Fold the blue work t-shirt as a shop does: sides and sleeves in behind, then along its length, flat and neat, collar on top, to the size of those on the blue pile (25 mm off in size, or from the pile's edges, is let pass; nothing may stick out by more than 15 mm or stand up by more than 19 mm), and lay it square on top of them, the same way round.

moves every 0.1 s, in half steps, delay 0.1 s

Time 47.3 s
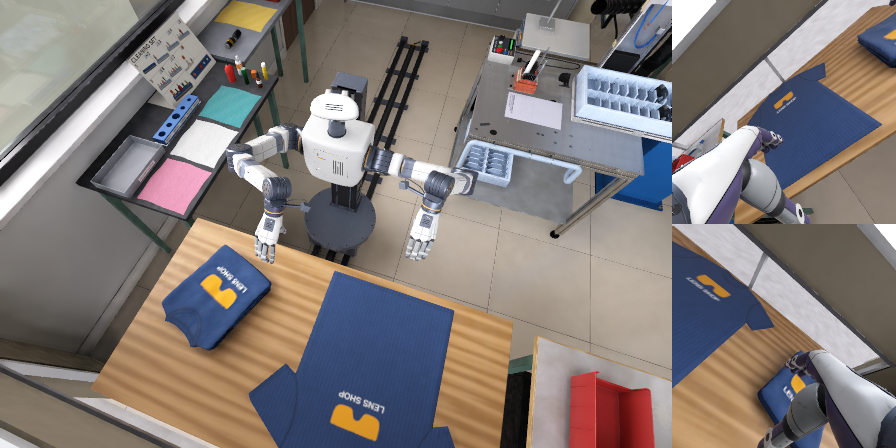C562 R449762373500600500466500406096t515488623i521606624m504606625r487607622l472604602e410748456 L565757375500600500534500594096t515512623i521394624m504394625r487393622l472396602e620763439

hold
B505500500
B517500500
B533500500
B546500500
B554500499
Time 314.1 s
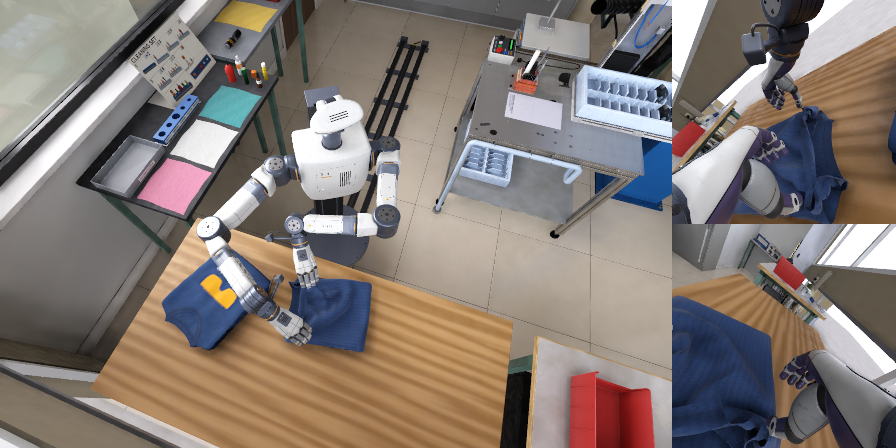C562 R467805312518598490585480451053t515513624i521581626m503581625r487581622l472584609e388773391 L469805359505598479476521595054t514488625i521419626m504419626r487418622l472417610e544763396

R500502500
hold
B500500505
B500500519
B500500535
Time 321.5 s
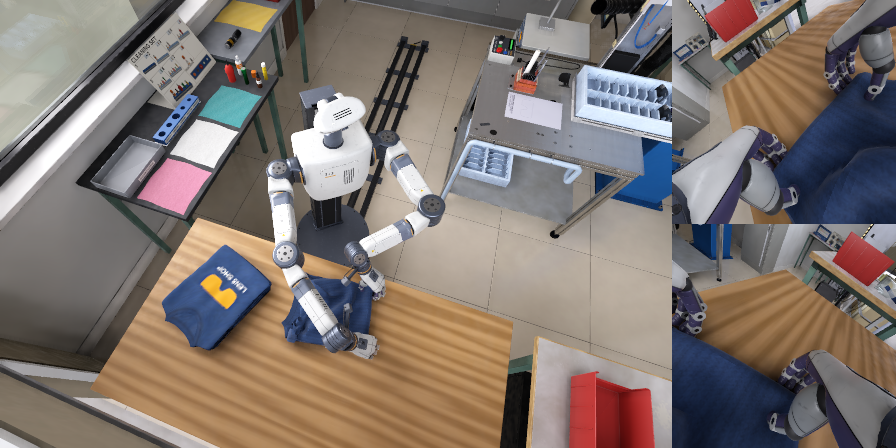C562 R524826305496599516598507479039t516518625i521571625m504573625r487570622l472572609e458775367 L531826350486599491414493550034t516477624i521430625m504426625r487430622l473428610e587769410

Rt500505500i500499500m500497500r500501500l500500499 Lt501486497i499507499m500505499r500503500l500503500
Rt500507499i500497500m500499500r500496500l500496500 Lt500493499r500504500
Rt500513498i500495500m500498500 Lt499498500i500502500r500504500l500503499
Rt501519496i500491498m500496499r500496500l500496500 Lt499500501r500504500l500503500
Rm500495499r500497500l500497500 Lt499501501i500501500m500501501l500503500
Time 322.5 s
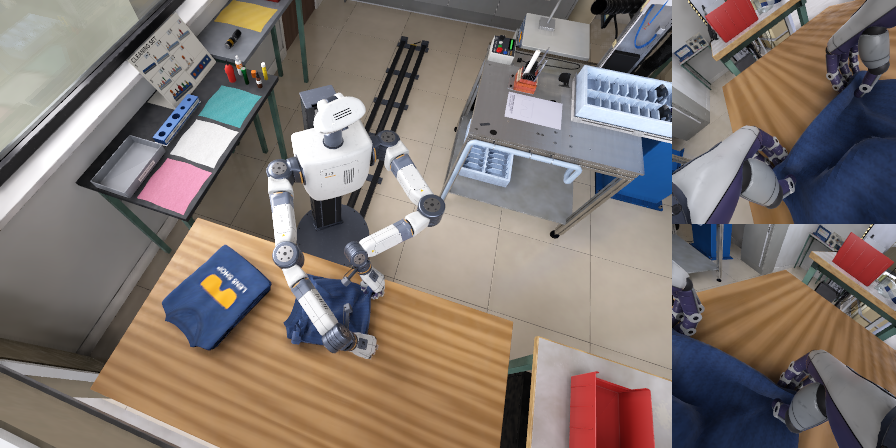C562 R524826305496599516598507479013t517535622i521561624m504564624r487562622l472564609e458775367 L531826350487599491414493550014t517465623i521438624m504434624r487437622l472436609e587769410

Rt500510497i500494499m500497500r500497499l500497500 Lr500503500
Rt500511497i500493498m500497499r500496499l500497500 Lt500491497m500503499l500502500
Rm500497499 Li500506499m500503500
Ri500493498m500497499l500498500 Lt500491497
Rt500512496m500497499r500497500 Lt500490497r500502499l500501500
Ri500493498l500499500 Li499506498m500504499l500501500
Rm500497500 Lt500490497i499507498r501503500l500502500
Ri499493498
Rt500513496m500497499r501497499l500499500 Lt500489496
Ri499492498m500496499 Li500507498m500503499
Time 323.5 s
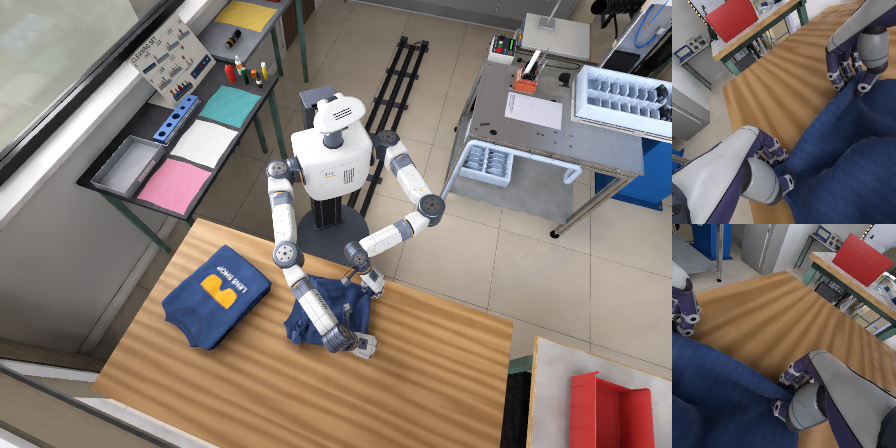C562 R524825305496599515598507480009t516535623i521559625m504560625r487558622l472558609e458775367 L531826350487599491414493550008t517462623i521441625m504438625r488441622l472441609e587768410

Lr500502499
Rr500497499l500499500 Ll500501500
Rt500514495i500491497
Rr500497499l500499500 Li499508498
hold
Lt500488496
R500502498 L500502498m501503499r500502500
R500496498500500500500m501496498 L500496498500500498500i500508497
R498486498499500496500 L498484500499500496500m500504499
R494474499499500494500r500497500 L496472501497500494500l500501500
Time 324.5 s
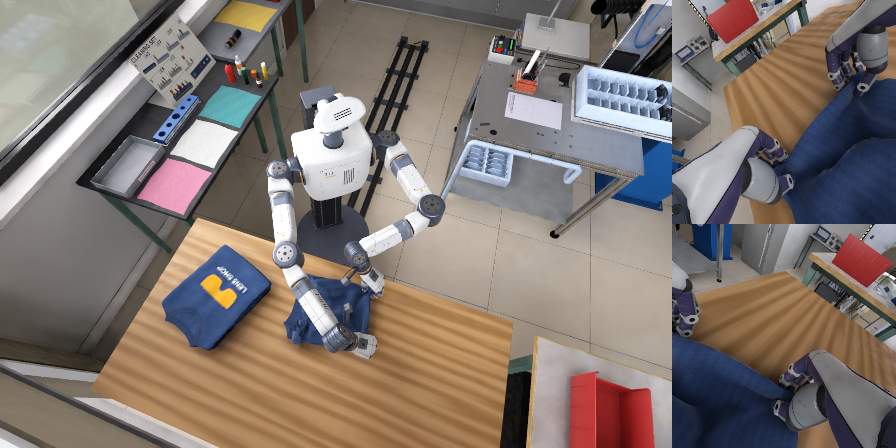C562 R524825305497599515598507480008t516535623i521558625m504559624r487557622l472556609e458775367 L531825350487599491414494550006t516461623i521441625m504439624r487443622l472442609e587768410

R490460502497500492500m500497499 L492460501497498494500
R490450502497502492500 L490452504497498492500t500488496
R490448502499502492500 L488448504497498492500
R488446502499502492500l500499500 L486446504495500493500
R486444500499500492500 L486444502495500495500i500509497r500502500e484452499
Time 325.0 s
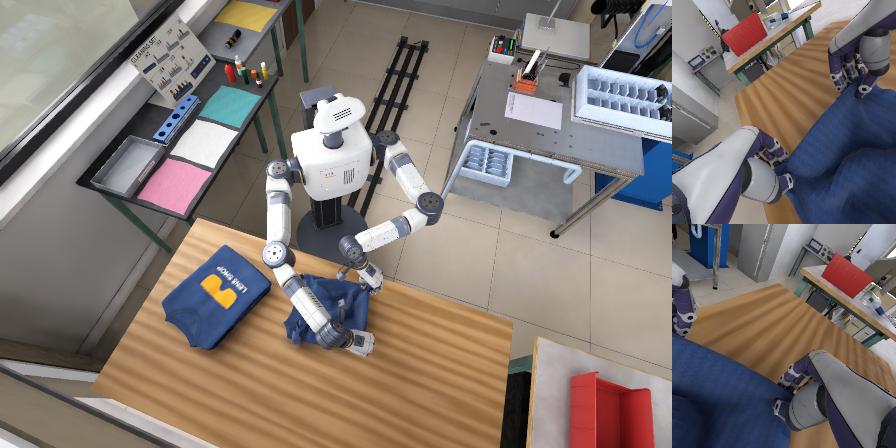C562 R522814305503599514598500479007t516536623i521558625m504558624r487555622l472556609e450772366 L529814351493599488413500549005t516461623i521441625m504440624r487443622l472443609e584763409

R484444503499500492500 L485444504497500494500e476432500
R482444503499502492500 L484442503497498492500e472428502
R480444501499502492500 L482444503497498492500t500488496e470434505
R480442501499502492500e474474502 L480442503497498494500e471438507
R478442503499500494500t500514496 L479442505497500494500e467434509
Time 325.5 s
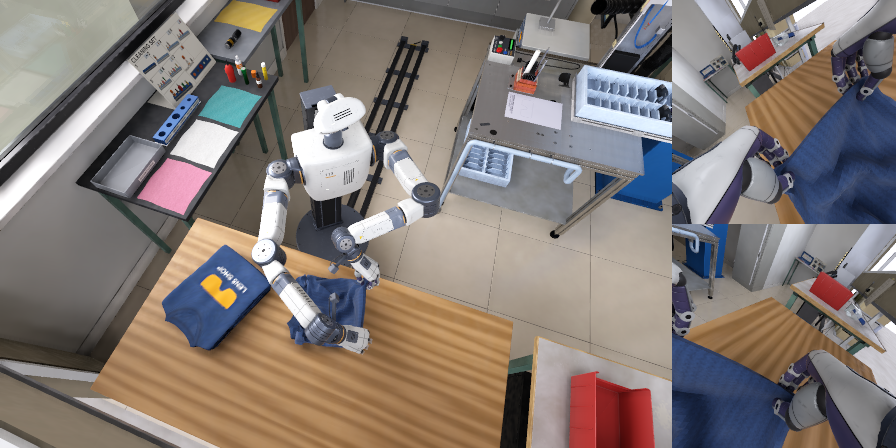C562 R518799305510599512597493478007t516536623i521558625m504558624r487555622l472555609e442768366 L526800351499599484413507549005t517460623i521441625m504440624r487444622l472443609e578748409

R476440504499500494500 L477440506497500492500m500504499l501501500e463434512
R474440504499500492500m500497499 L477440506497498492500t500488495i499510497e463444512
R472438504499502492500t500514495i500490497r500498499 L474438504497498494500e463456510
R472440504499502492500m500496499l500499500 L472440504497500494500
R476446504t500514495 L474446504497500494500r500502499
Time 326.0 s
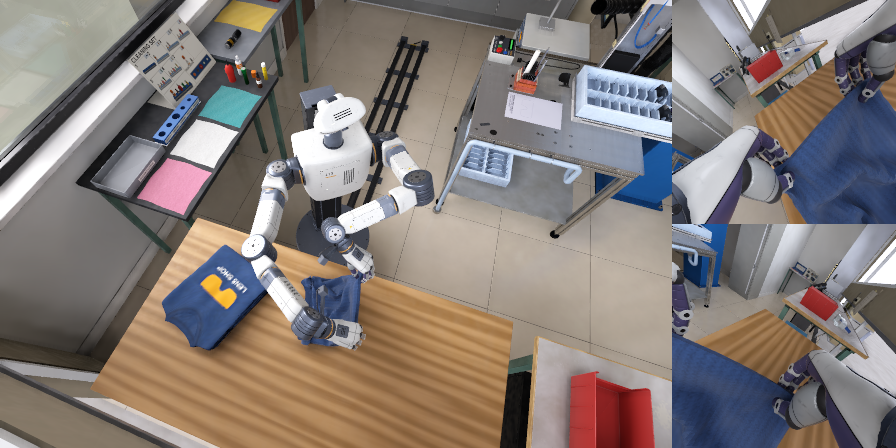C562 R512784306516598511596487477007t517537623i521558625m504558624r487555622l472555609e435762367 L520784352505598482413513547005t516460623i521441626m504441625r487444622l473443609e569733412

R478454503499500496500t500515495r501498499 L478454503497500494500
R484466503499500496500 L486466502
R490480500 L490480502498500498500
R496492499r500497500l500499500 L496490501
Ri499489496m500496498
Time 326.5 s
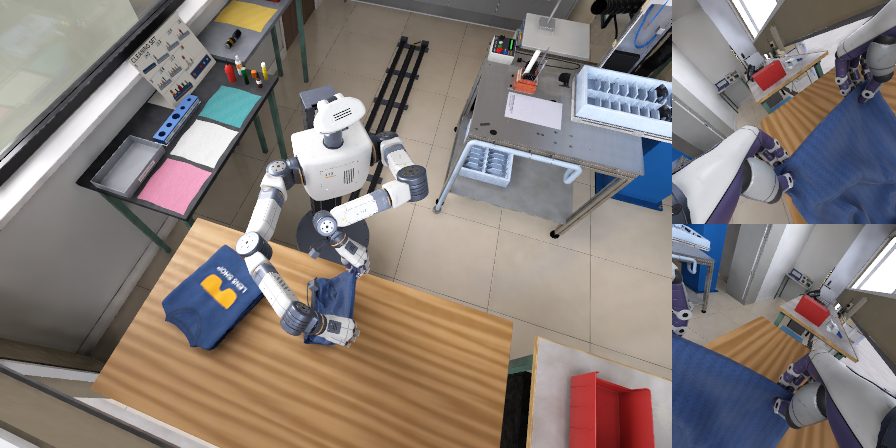C562 R508775307520598510596483477006t517537624i522558626m504558625r488554622l472554609e431759367 L515775353508598480413517547005t516460623i521441626m504441625r487445622l473444609e563728413

hold
hold
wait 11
R500496500 L498498500
R500490500e498488500 L498490500e498488502
R500480502e498478500 L500480502e498476502
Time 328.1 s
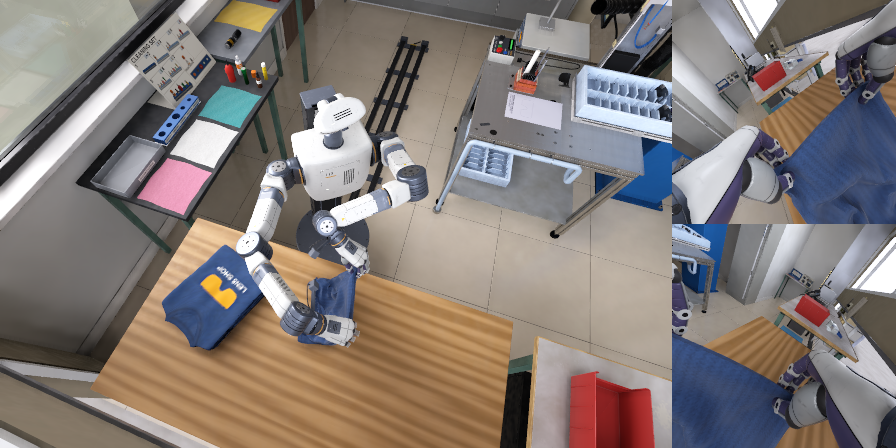C562 R508775306519598510596483477006t517536624i522558626m504558625r487553623l472554609e431759367 L515775353508598480413517547005t516460623i521441626m504441625r487445622l473444609e563728413

R500468502e498466500 L500468502e500466500
R500456502e500458500 L500458502e500460500
R500448500e502452500 L500448500e498454500
R500446500e504452499 L500446500e498452502
R500450500e502454500 L500450500e500454500
